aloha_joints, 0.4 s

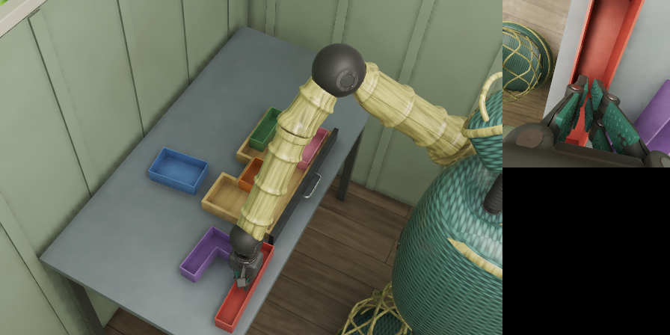R joints 132 -15 39 109 -40 -30 -15, 556 184 58, 0 0 -100, 100 -4 0, 8. Torso joints 629. Camera 270 865 1553, 23 -56 -80, -91 -41 2
[2.310, -0.263, 0.674, 1.907, -0.692, -0.531, -0.265, 0.07, 0.629]

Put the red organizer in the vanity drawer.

[2.306, -0.270, 0.667, 1.908, -0.695, -0.517, -0.261, 0.08, 0.629]
